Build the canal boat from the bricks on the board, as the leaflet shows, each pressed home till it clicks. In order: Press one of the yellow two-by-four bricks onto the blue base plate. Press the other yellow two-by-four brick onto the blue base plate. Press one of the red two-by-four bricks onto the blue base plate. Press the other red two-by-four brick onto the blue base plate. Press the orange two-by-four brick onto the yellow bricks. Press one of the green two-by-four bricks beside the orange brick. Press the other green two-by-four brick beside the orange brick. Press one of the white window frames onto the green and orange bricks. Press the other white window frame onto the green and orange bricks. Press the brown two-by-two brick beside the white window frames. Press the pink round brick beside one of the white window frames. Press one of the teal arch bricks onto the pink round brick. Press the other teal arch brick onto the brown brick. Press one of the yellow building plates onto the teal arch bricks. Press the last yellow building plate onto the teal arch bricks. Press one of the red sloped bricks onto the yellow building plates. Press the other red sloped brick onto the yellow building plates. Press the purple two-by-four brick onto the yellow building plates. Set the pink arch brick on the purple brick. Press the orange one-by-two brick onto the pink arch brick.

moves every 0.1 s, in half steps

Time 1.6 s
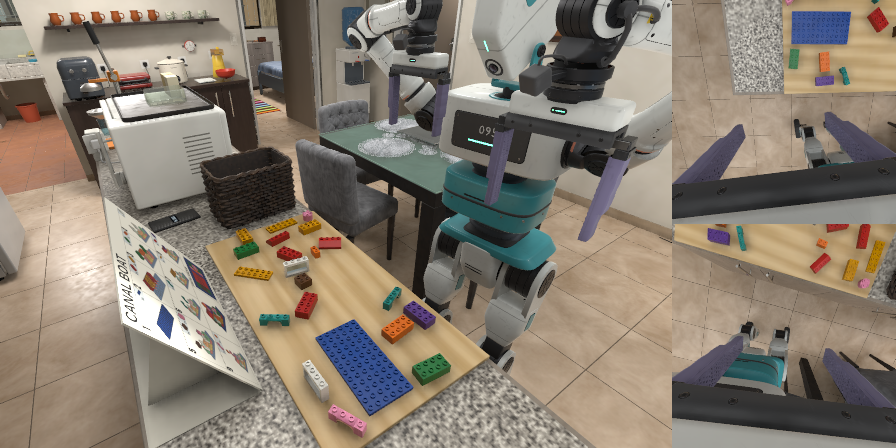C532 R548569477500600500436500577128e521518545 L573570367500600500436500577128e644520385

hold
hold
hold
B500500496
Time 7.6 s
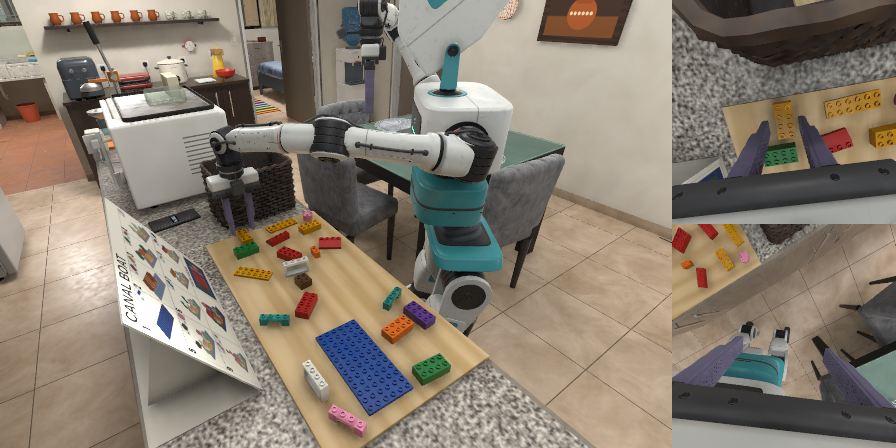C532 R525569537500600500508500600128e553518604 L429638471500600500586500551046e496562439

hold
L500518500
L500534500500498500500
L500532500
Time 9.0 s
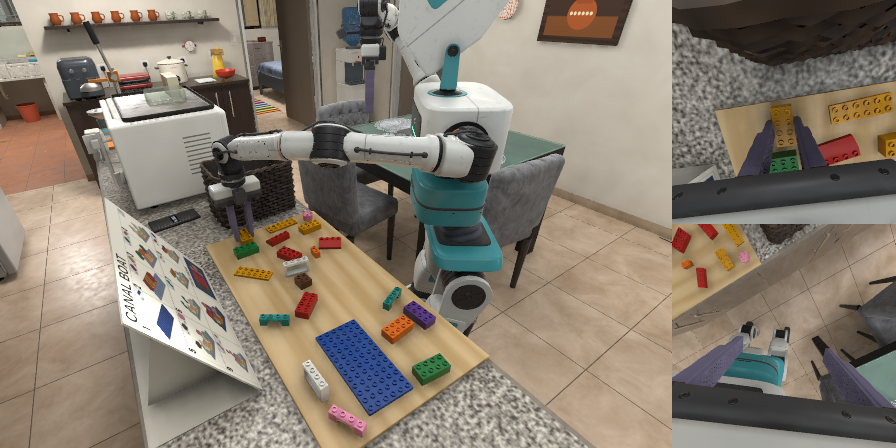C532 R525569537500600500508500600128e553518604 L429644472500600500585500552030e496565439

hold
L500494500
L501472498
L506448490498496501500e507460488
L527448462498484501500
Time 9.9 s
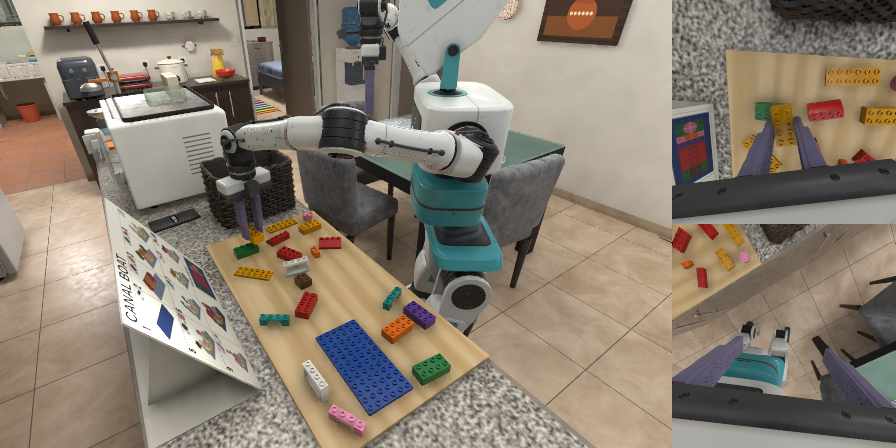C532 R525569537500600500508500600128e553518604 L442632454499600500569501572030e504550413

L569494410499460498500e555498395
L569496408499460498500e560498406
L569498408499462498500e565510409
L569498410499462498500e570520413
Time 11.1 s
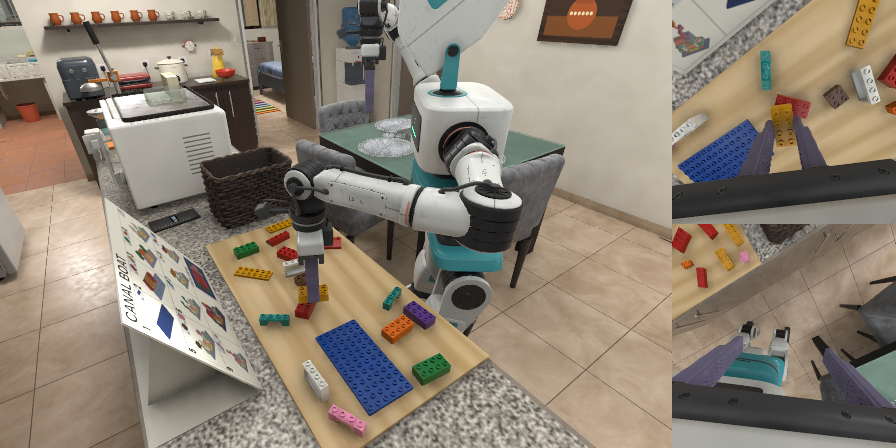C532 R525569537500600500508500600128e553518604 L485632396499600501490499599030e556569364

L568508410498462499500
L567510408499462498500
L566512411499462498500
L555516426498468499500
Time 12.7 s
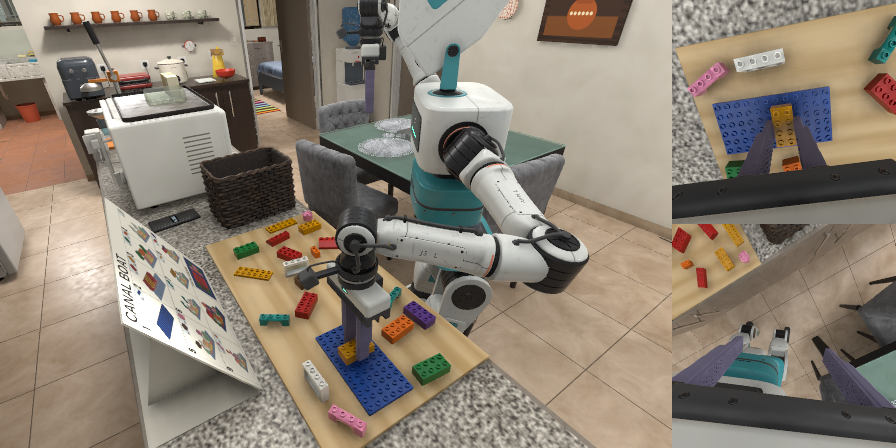C532 R525569537500600500508500600128e553518604 L507641367500600500449500586030e581586363

hold
hold
L500510500
L500520500
L500526500
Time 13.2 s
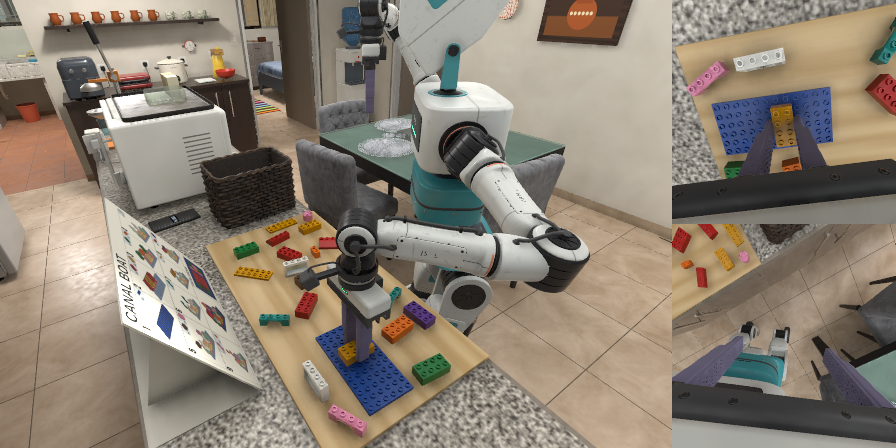C532 R525569537500600500508500600128e553518604 L507642367500600500448500585030e581586363

L500528500
L500526500
L500522500
L500512500
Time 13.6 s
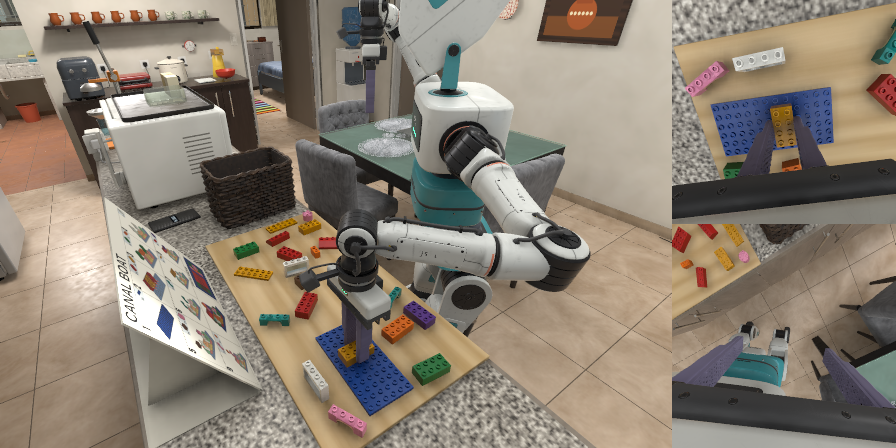C532 R525569537500600500508500600128e553518604 L507643367499600499448500585030e581586363

L500502500
L500500500
hold
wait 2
L500500500500500500540
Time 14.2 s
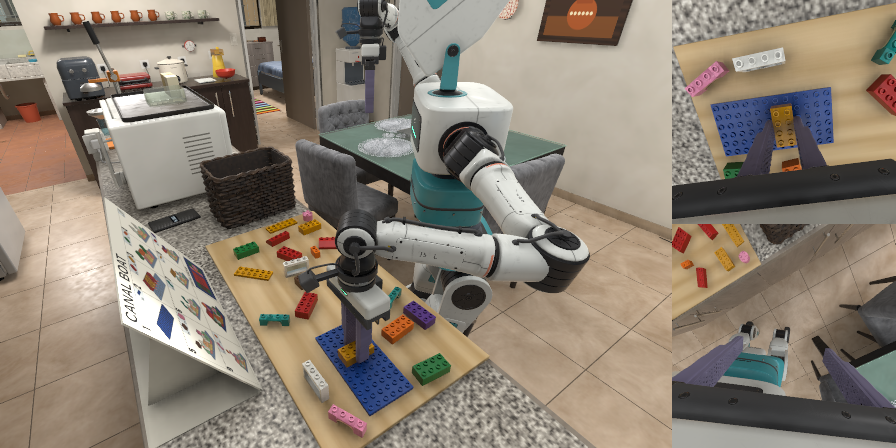C532 R525569537500600500508500600128e553518604 L507643367500600499448500585030e581586363

L500500500500500500540
L500500500500500500540
L500500500500500500540
L500500500500500500540
L500500500500500500531
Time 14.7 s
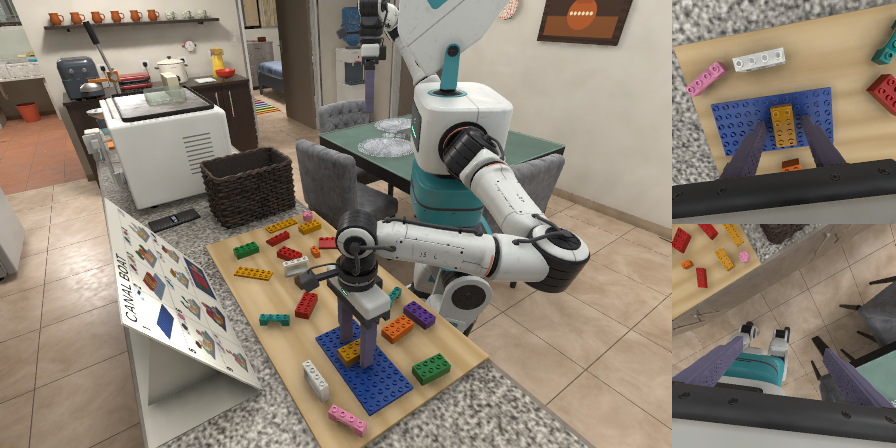C532 R525569537500600500508500600128e553518604 L507643367500600499448500585057e581586363

hold
hold
hold
hold
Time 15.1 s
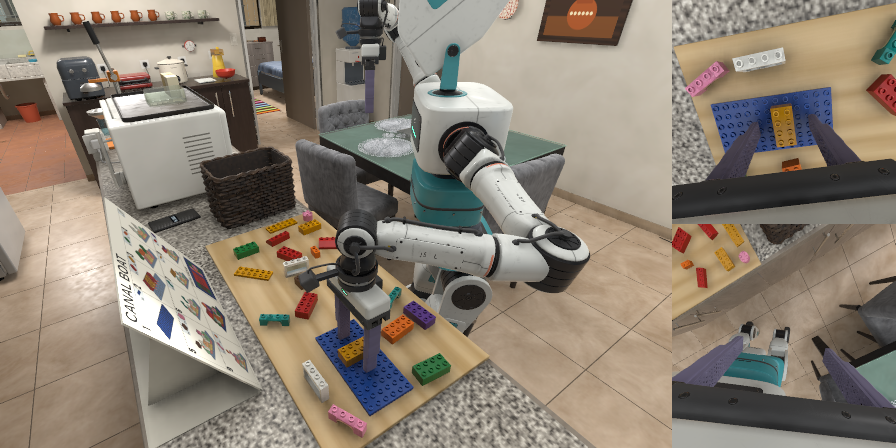C532 R525569537500600500508500600128e553518604 L507643367500600499448500585078e581586363

L501496502
L498474507500504500500
L495454520500508500500
L485458555500520500500e474492496
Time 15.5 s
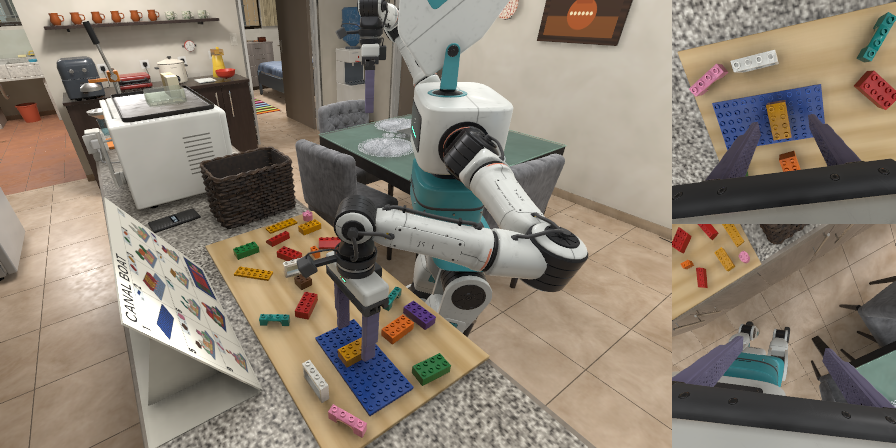C532 R525569537500600500508500600128e553518604 L506636371499600499452500588078e580585363

L476474591500532500500
L470484607499540498500
L471492611501542498500
L471494611502540499500
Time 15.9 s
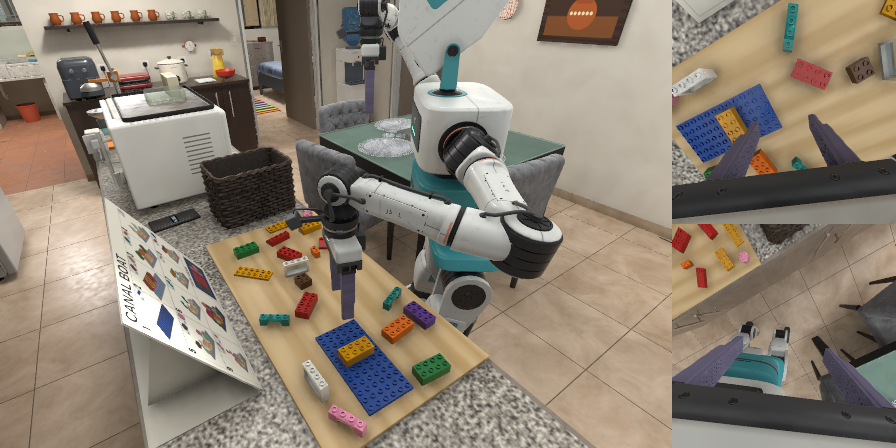C532 R525569537500600500508500600128e553518604 L500633394500600499480501598078e569578362

L471496611502540499500
L471498613502540499500
L471500613502540499500e411444525
L469500611502542501500e412442533
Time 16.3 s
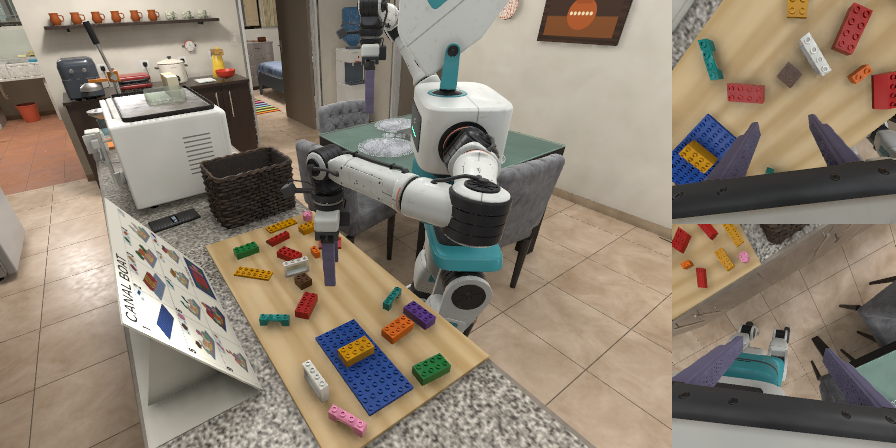C532 R525569537500600500508500600128e553518604 L494633418501600498510501599078e550566366

L469500609502542501500e408448545
L469502611502540499500e406456553
L468502614502540499500e407460563
L468502614502542501500e413464572
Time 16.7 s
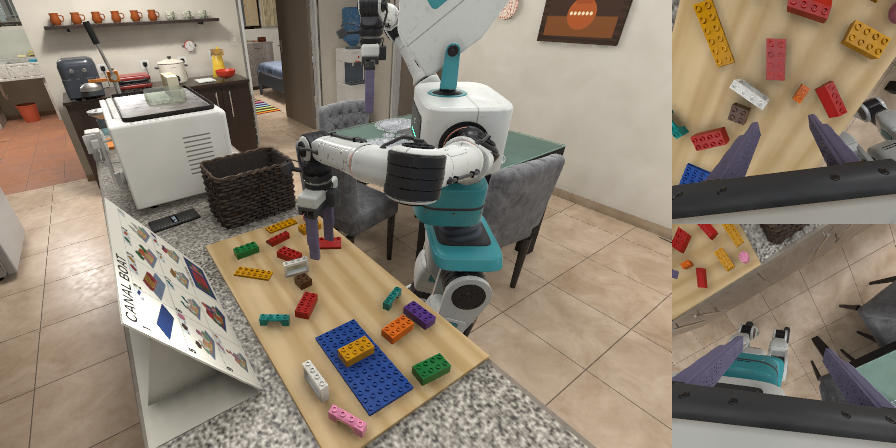C532 R525569537500600500508500600128e553518604 L488633439501600498537501593078e529555378

L469504611502540501500
L469506611502540501500
L469508611502540499500
L469510611502540499500e436494595
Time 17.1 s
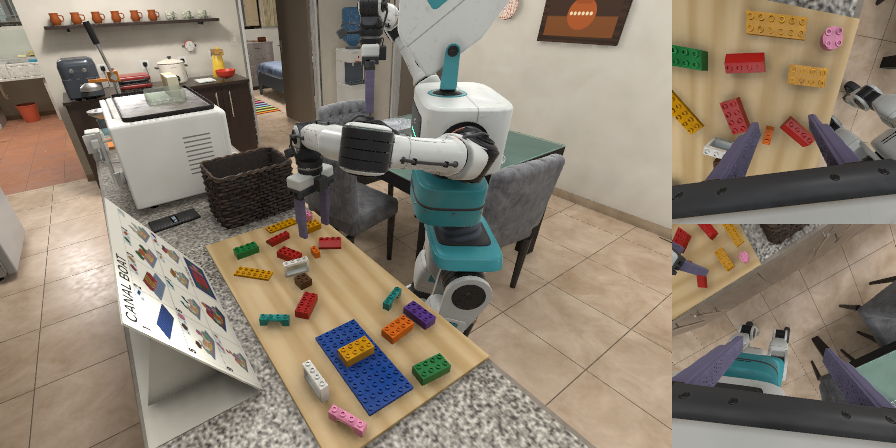C532 R525569537500600500508500600128e553518604 L481634466501600499566501575078e512552397

L470512607502540501500
L477516587502532501500
L483520562502522501500
L490514532502512501500
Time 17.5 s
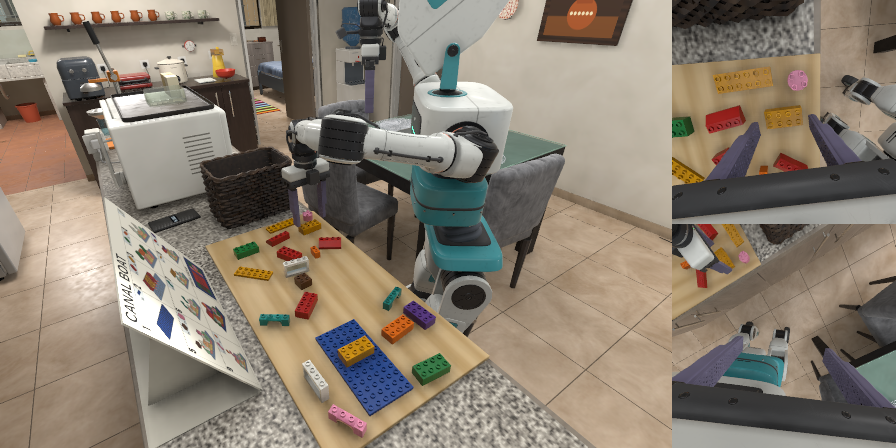C532 R525569537500600500508500600128e553518604 L477638483500600499581500559078e503553414

L496504509
hold
hold
hold
hold
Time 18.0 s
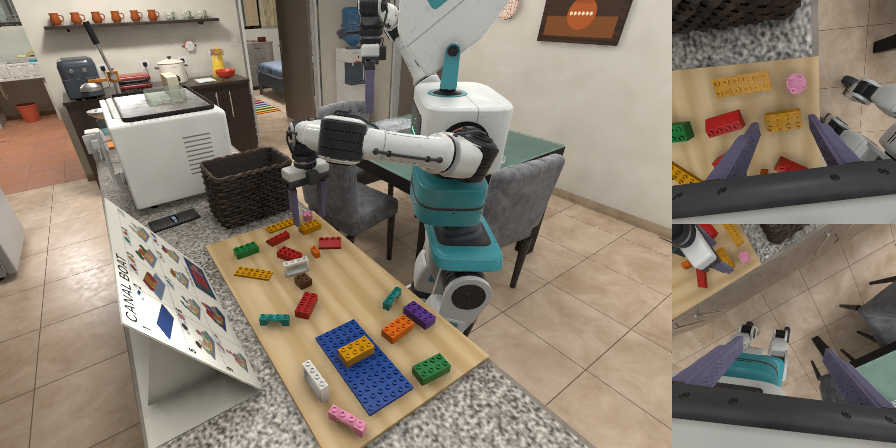C532 R525569537500600500508500600128e553518604 L477638484500600500581500558078e502554415

L498518499
L498536499
L500534500
L500520500
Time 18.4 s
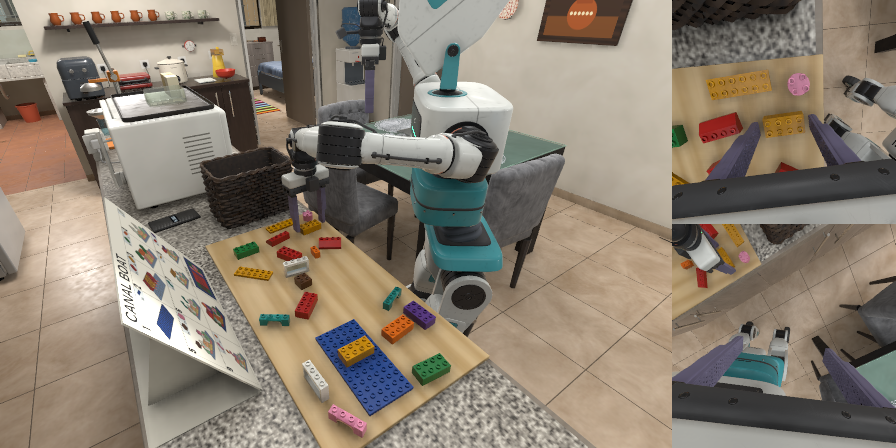C532 R524569537500600500508500600128e553518604 L477644484500600500581500559078e501557415

L500510500
hold
hold
hold
L500498500500500500460
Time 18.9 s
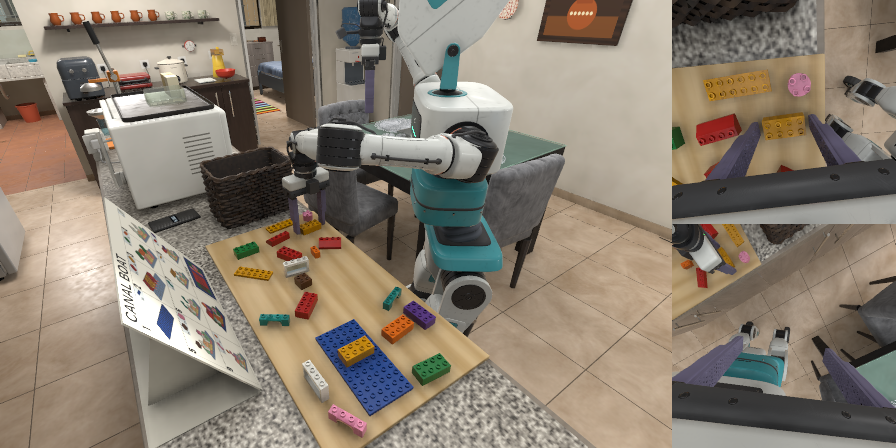C532 R525569537500600500508500600128e553518604 L477645484500600500581500559078e501557415

L500498500500500500460
L500500500500500500460
hold
hold
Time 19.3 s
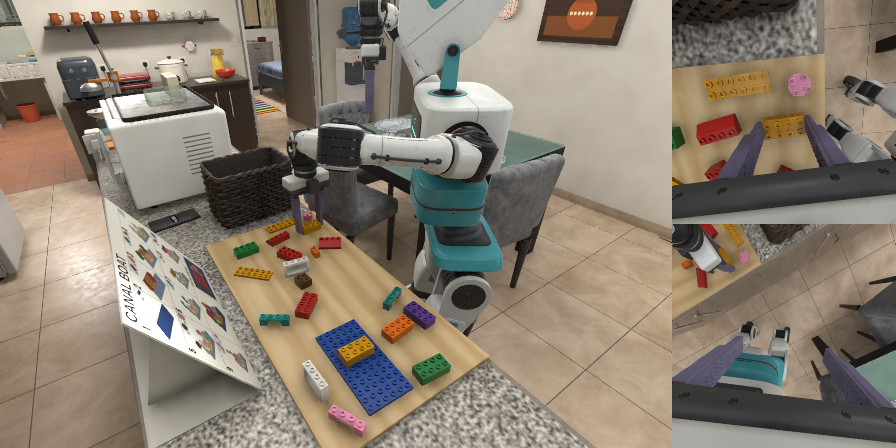C532 R525569537500600500508500600128e553518604 L477645484500600500581500559063e501557415

L500500500500500500490
L502486493500500500490
L506464482500500500490e513476480
L513452453e527470454
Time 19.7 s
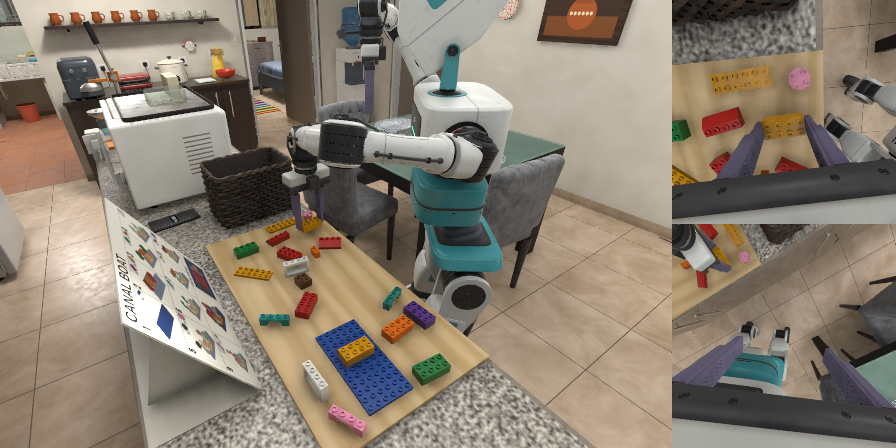C532 R524569537500600500508500600128e553518604 L477640481499600500581500558062e502555413

L524458417500502500500e543478421
L530470393e557494401
L532478384499502498500e567502400
L534486384e576506404
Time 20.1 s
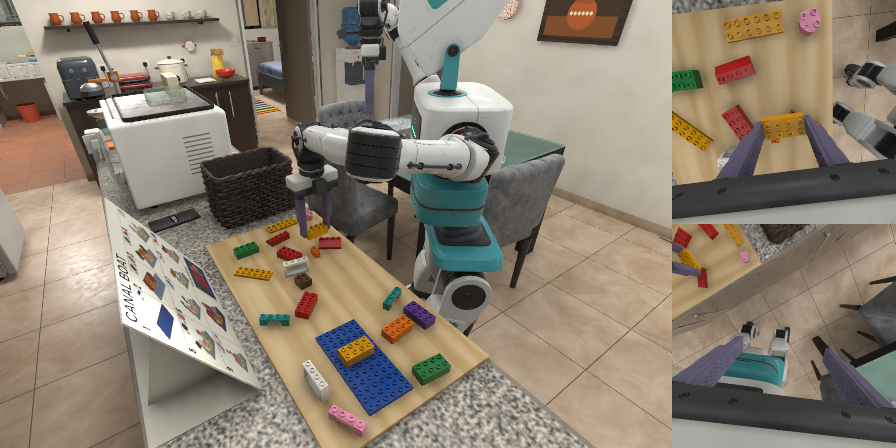C532 R525569537500600500508500600128e553518604 L484633458499600501582500557062e515553393

L536490383498502499500
L534492384
L533494382498502499500
L533494382498504499500
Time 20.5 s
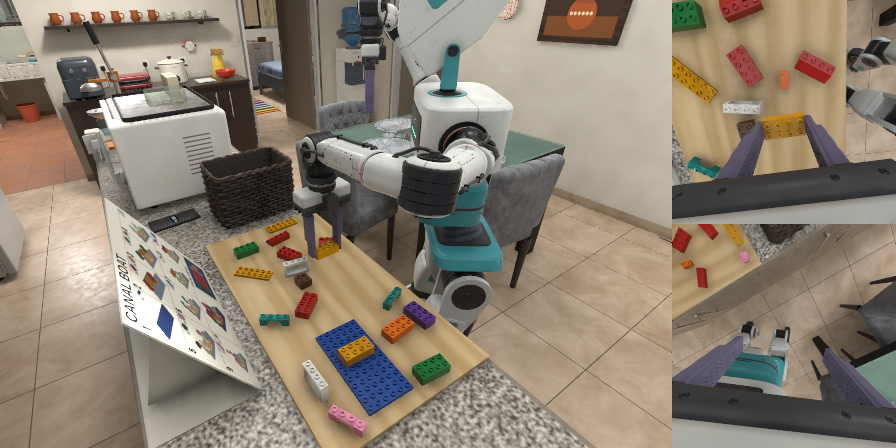C532 R525569537500600500508500600128e553518604 L490632436499600501583500556062e534559374

L533496382
L533498382
L533500382498502499500
L533500382
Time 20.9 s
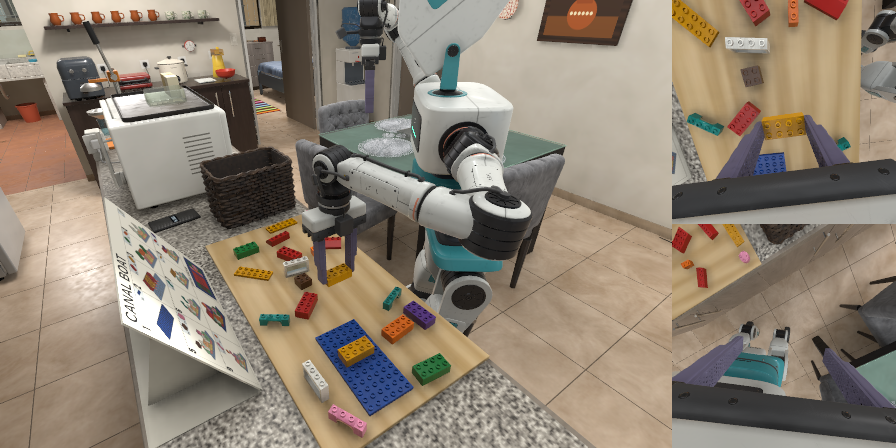C532 R525569537500600500508500600128e553518604 L498631407500600501584500554062e557570364

L533502380498502499500
L533504380498502499500e580550496
L533504380498502499500e566548501
L533506380498502501500e555540506
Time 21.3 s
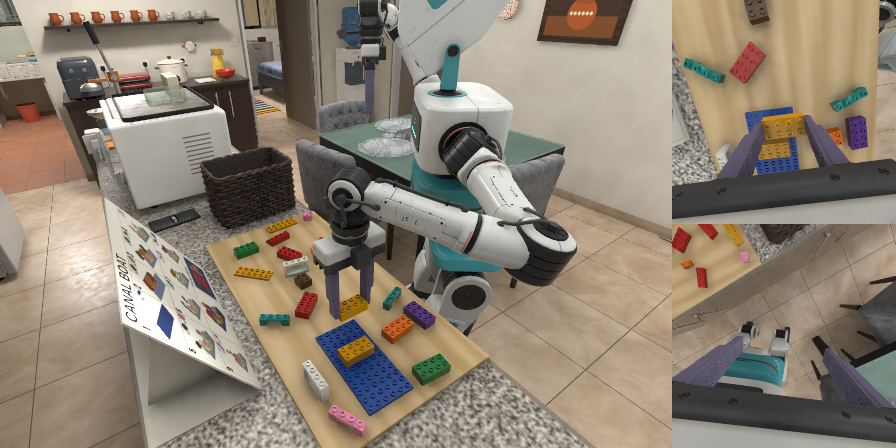C532 R525569537500600500508500600128e553518604 L505632382500600501585500553062e574581362

L533510382498502501500
L530514393496502499500
L523520415
L515516445
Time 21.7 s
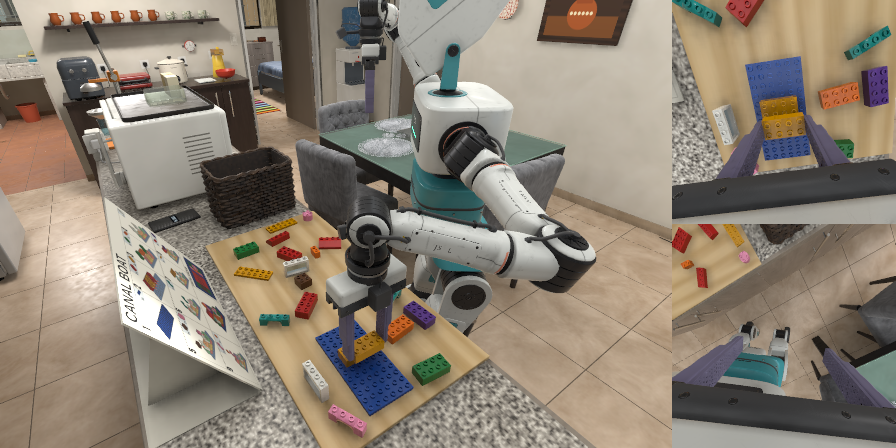C532 R525569537500600500508500600128e553518604 L511635362500600500585500552062e584586364

L506508476
hold
hold
L498504501
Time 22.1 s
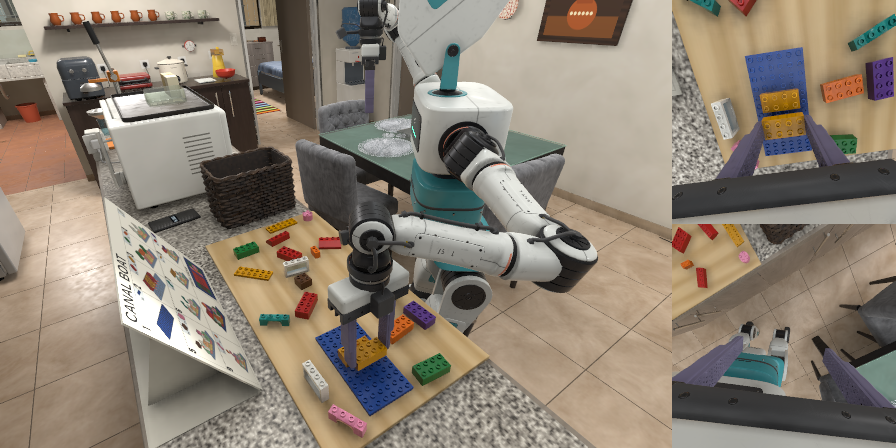C532 R525569537500600500508500600128e553518604 L512636360500600499585500552062e584586364

L496510501
L496514501
L500518500
L500520500
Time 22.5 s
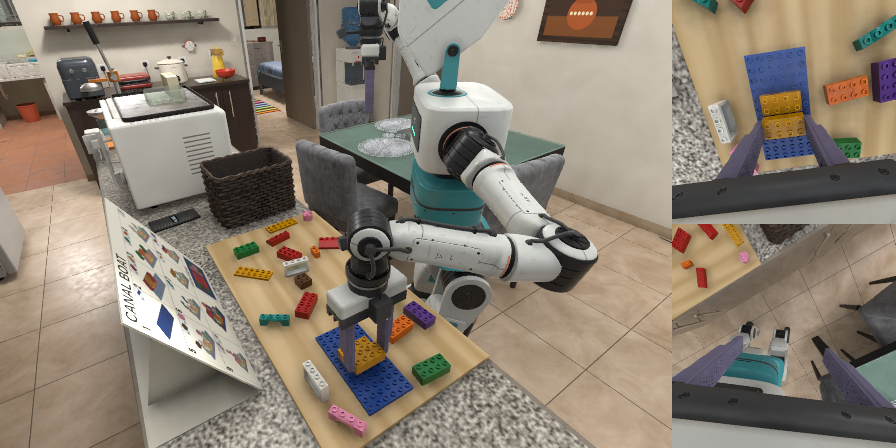C532 R525569537500600500508500600128e553518604 L511639360500600499585500552062e584586364

L500518500
L499512502
L499508502
L499506502500502500500
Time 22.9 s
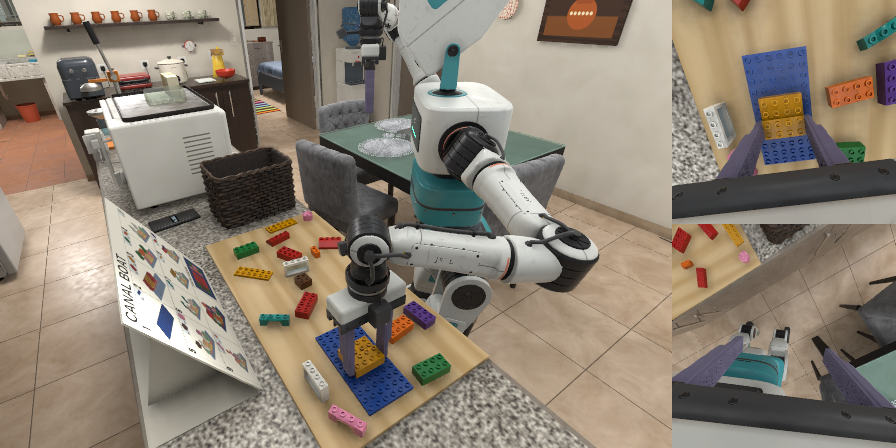C532 R525569537500600500508500600128e553518604 L511642360500600499585500552062e585586364

L500506500
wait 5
L499502498
hold
hold
L500512500
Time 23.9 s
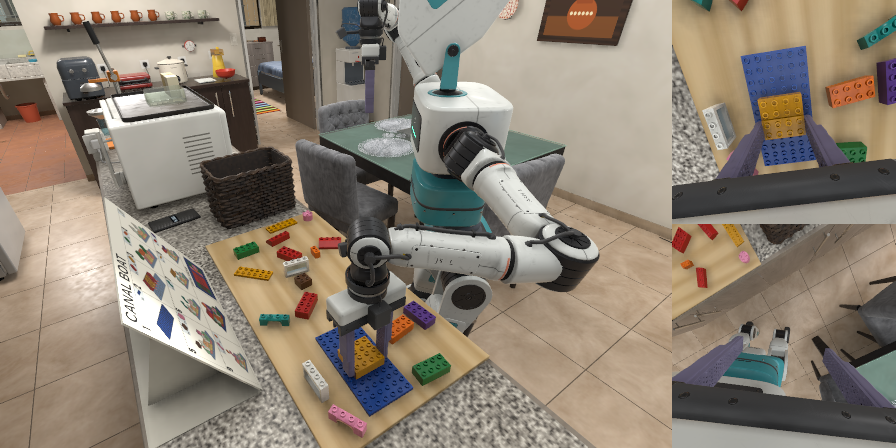C532 R525569537500600500508500600128e553518604 L511642360500600500586500552062e585586364

L502522499
L502526499
L502530499
hold
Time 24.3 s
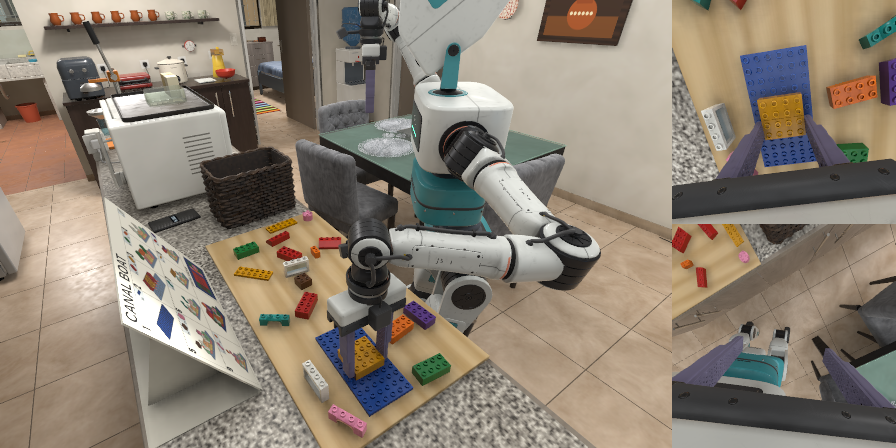C532 R525569537500600500508500600128e553518604 L511643360499600499586501552062e585586364

L502524499
L502514499
L502502499
L502500499
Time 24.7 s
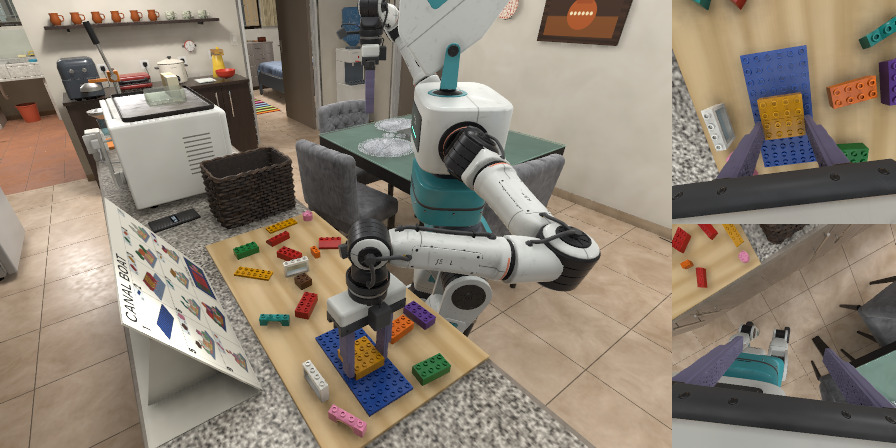C532 R525569537500600500508500600128e553518604 L511643360500600499586501552062e585586364

hold
hold
hold
L498500501502500499515
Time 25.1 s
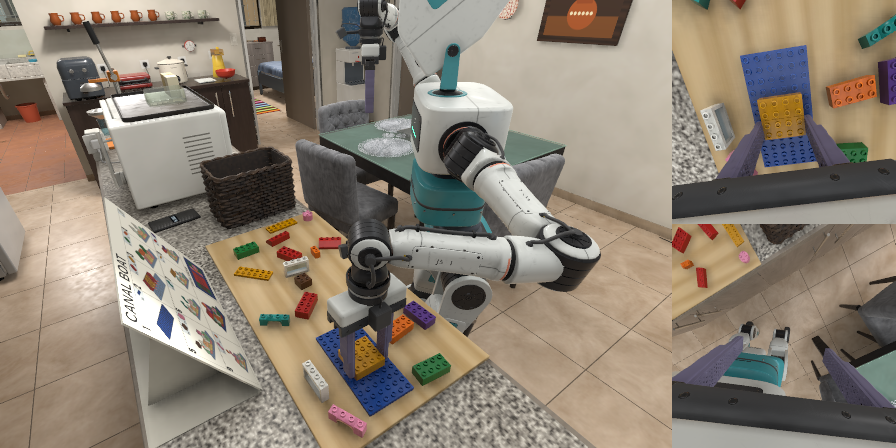C532 R525569537500600500508500600128e553518604 L511643360500600499586501551062e585586364

hold
hold
hold
L500496500
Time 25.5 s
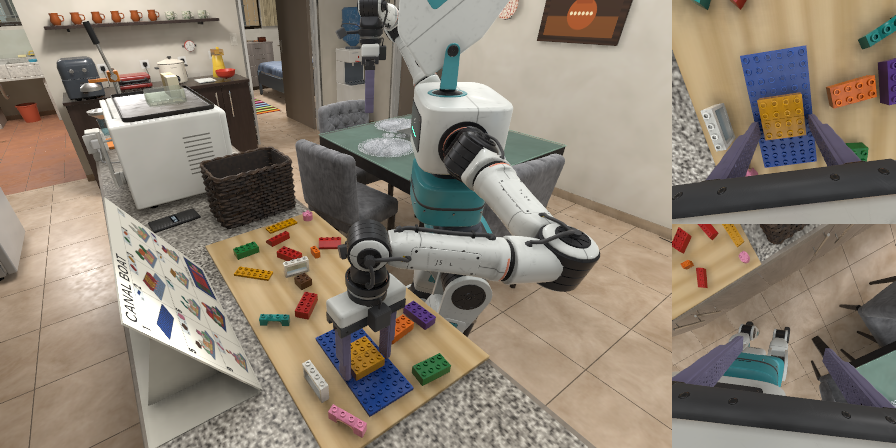C532 R525569537500600500508500600128e553518604 L511643360500600500586500552077e585586364

L499476502500498500500
L492458510500494500500
L471462539500480500500
L451476565500466500500
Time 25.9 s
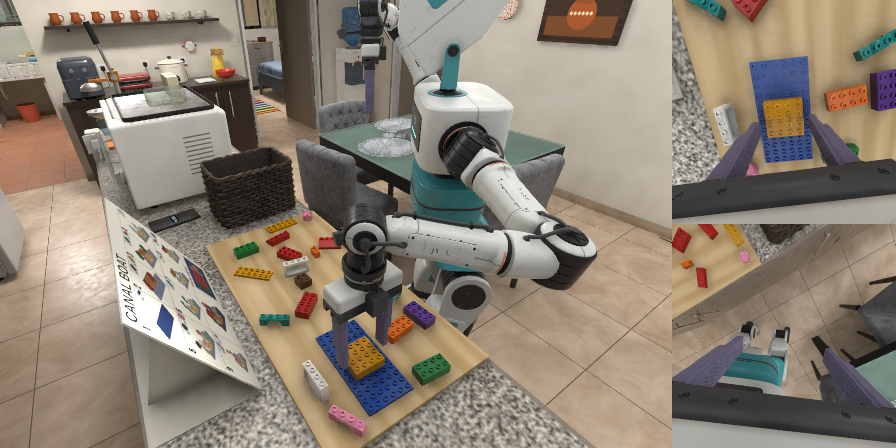C532 R525569537500600500508500600128e553518604 L509637362500600500583500555077e582584363

L442490577500458500500
L440498580500458500500
L440502580500458500500
L438504580502456499500
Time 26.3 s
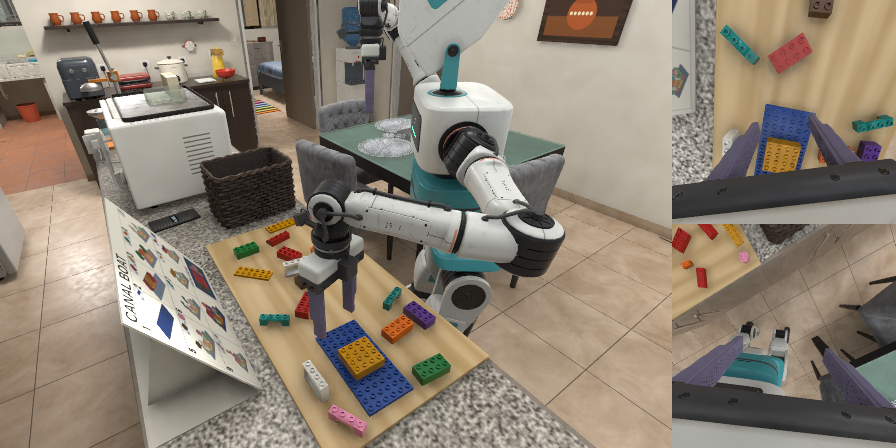C532 R525569537500600500508500600128e553518604 L497635379500600499563500577077e567576362

L438506580502456501500
L442508577501458502500
L452510562501466502500e439468518
L464512544502474501500e456478514
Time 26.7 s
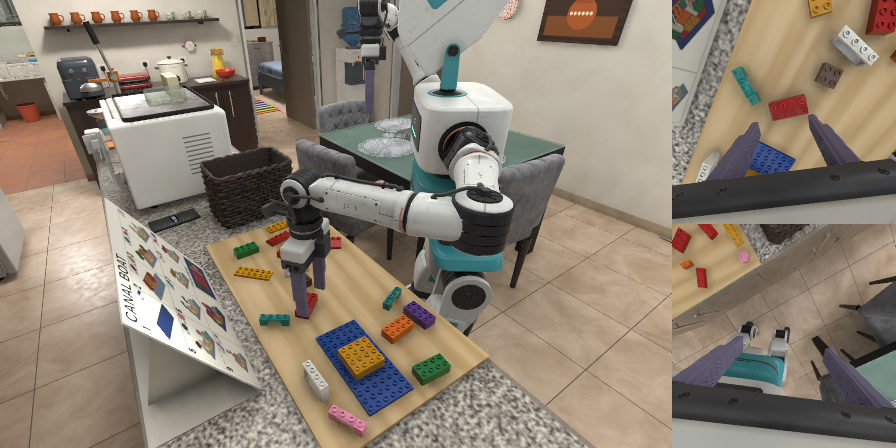C532 R525569537500600500508500600128e553518604 L483637397500600499534501594077e551568365

L481506523502486501500e479490507
hold
hold
hold
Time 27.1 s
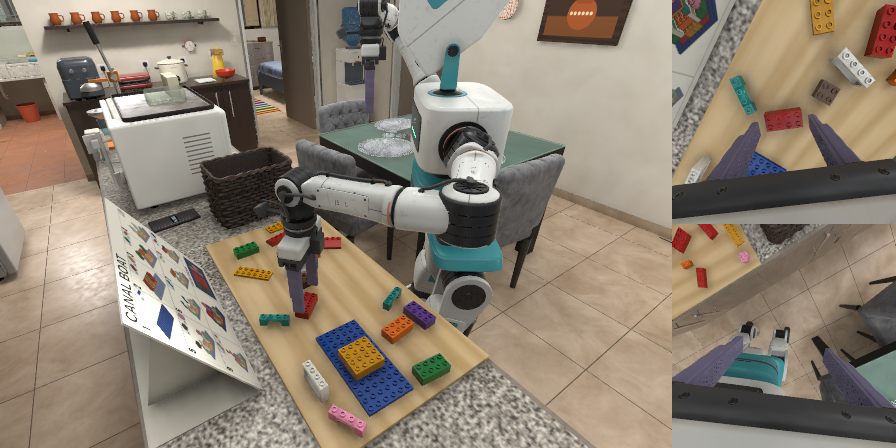C532 R525569537500600500508500600128e553518604 L481638400500600500528500596077e548567366

L498520501
L498536501
L499534498
L500520500
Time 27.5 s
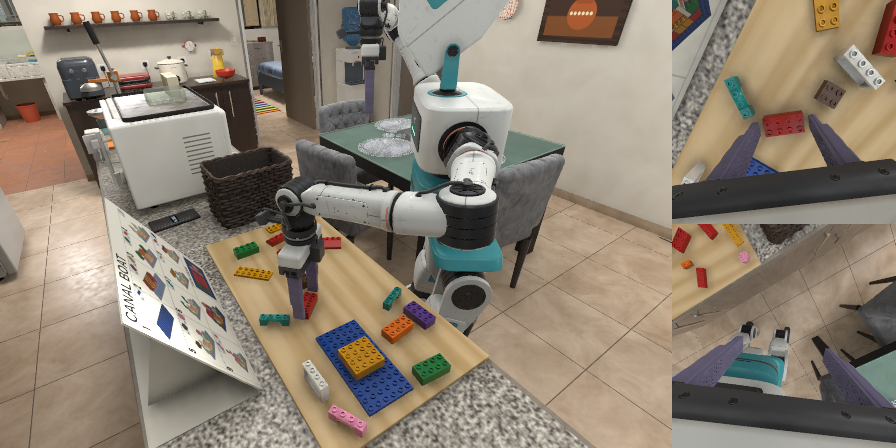C532 R525569537500600500508500600128e553518604 L480643400500600500528500596077e547568367

L500508500
hold
hold
L500500500500500500460
L500500500500500500460
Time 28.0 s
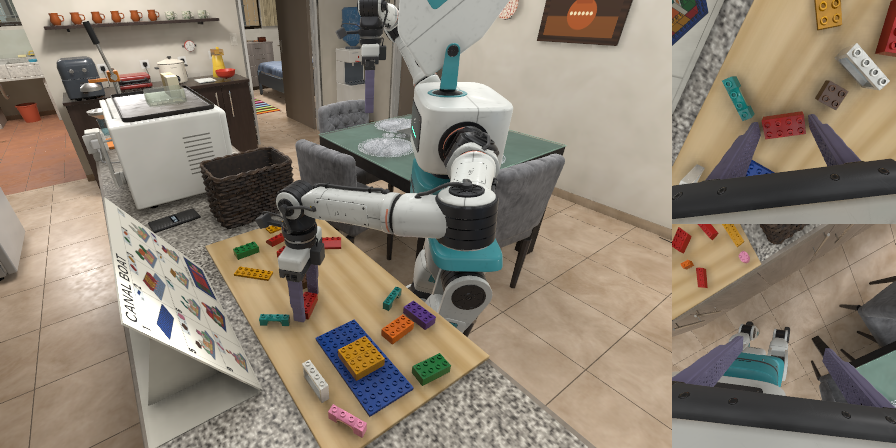C532 R525569537500600500508500600128e553518604 L480644400500600500528500596077e547568367

L500500500500500500460
hold
L500500500500500500490
L500500500500500500490
L503486495500504500490
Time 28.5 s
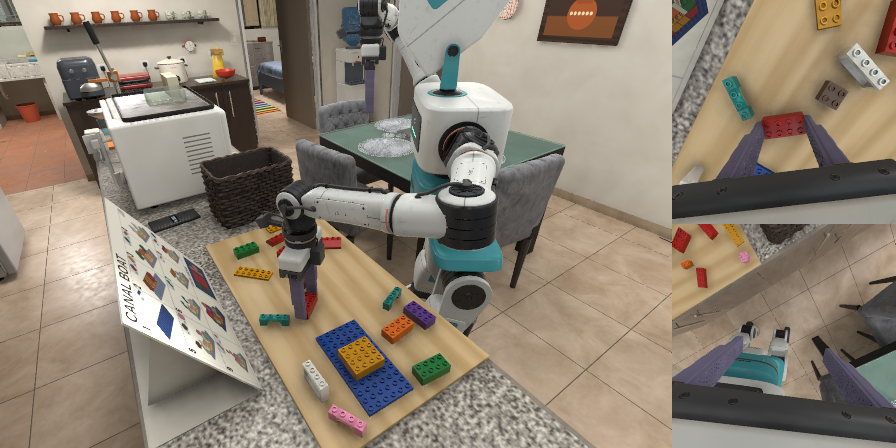C532 R525569537500600500508500600128e553518604 L480645400500600500528500596062e547568367

L511464487500510500500
L529452468500526500500
L552460439498550501500
L570474418498566501500
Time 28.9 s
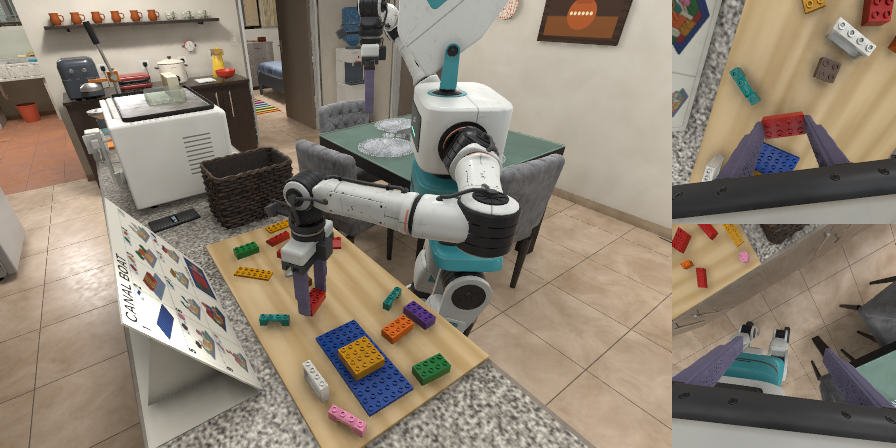C532 R524569537500600500508500600128e553518604 L485637395499600500542500591062e557571364

L576486412499570498500
L568496420499564498500
L554504436498552499500
L535508460498534499500e536524503
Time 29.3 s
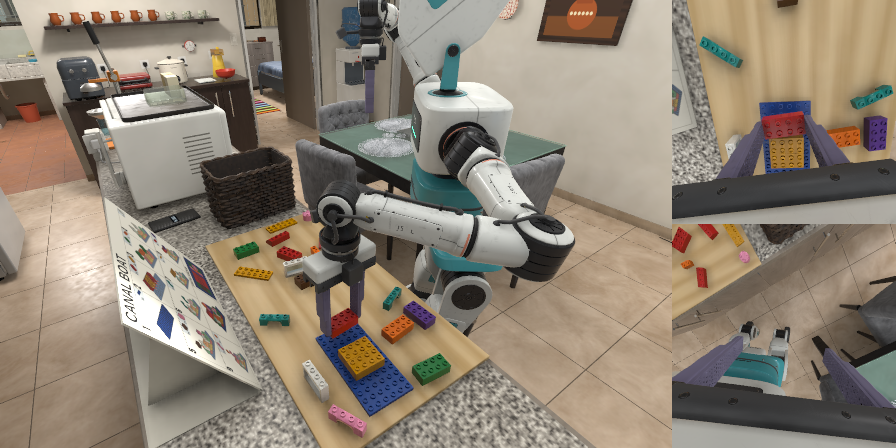C532 R525569537500600500508500600128e553518604 L501635376499600500582501557062e574580362

L514506484e509512502
hold
L500500500
L500498500500500500500
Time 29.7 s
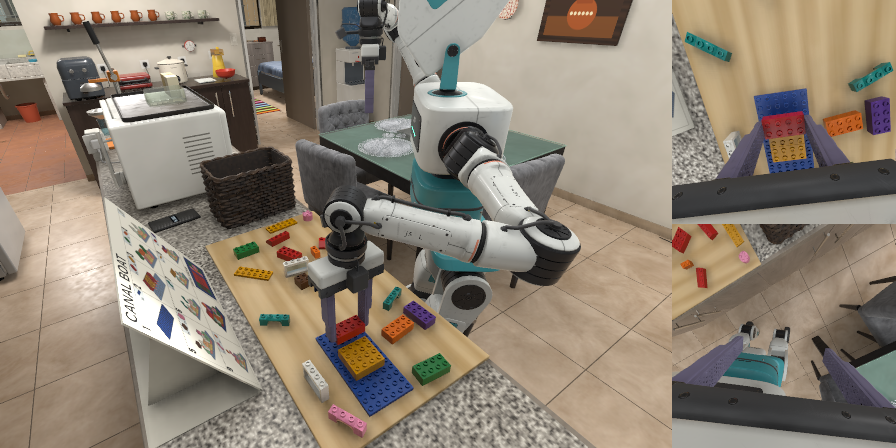C532 R524569537500600500508500600128e553518604 L503635374500600500586500552062e576581362

L500506500
L498516501
L498524501
L498526501
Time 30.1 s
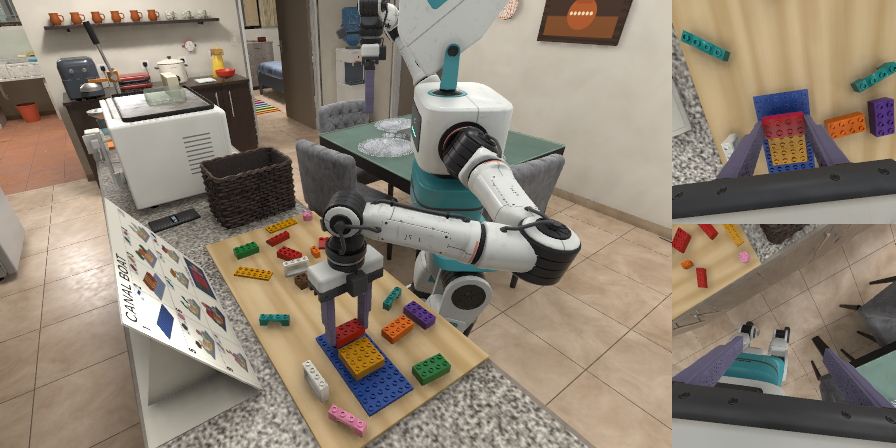C532 R525569537500600500508500600128e553518604 L503637374500600500586500552062e576581362

L500520500
L501512498
L501506498
L502506499
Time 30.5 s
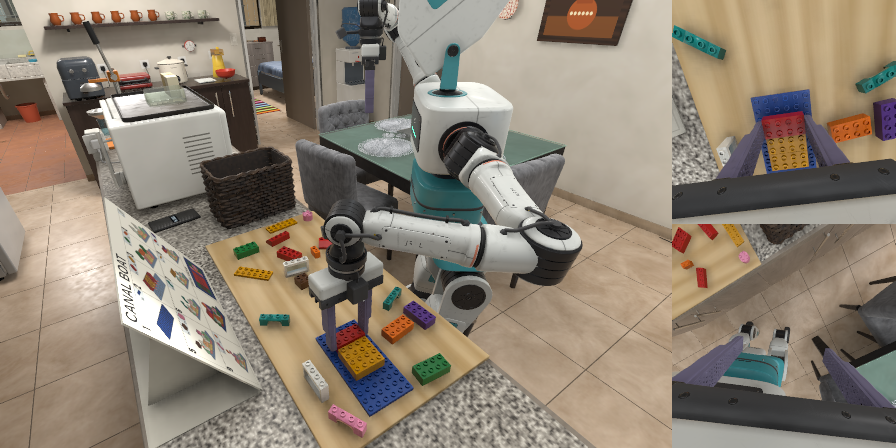C532 R525569537500600500508500600128e553518604 L503641374500600500586500552062e577581362

L500506500
hold
hold
L500512500
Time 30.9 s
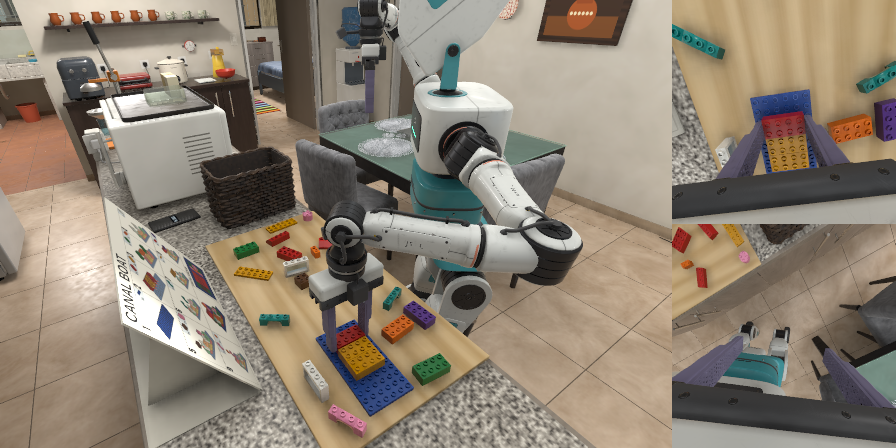C532 R525569537500600500508500600128e553518604 L503642374500600500586500552062e577581362

L500520500
L500526500
L500530500
hold
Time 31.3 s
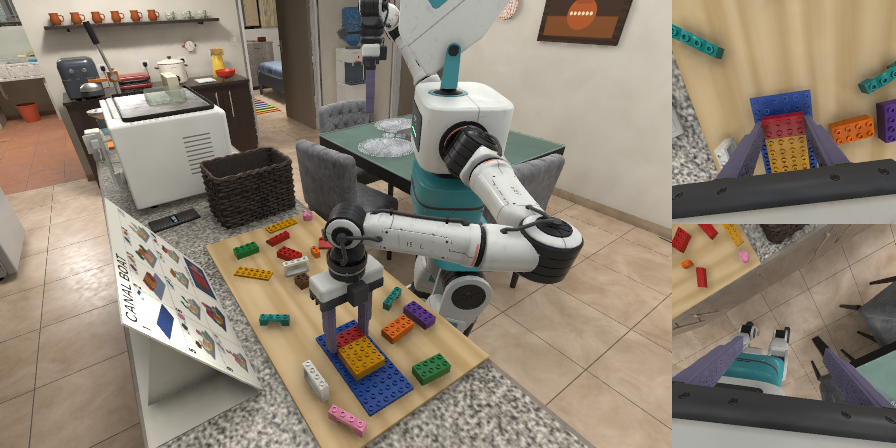C532 R525569537500600500508500600128e553518604 L503643374500600500586501552062e577581362

hold
L500512500
L500502500
L500500500
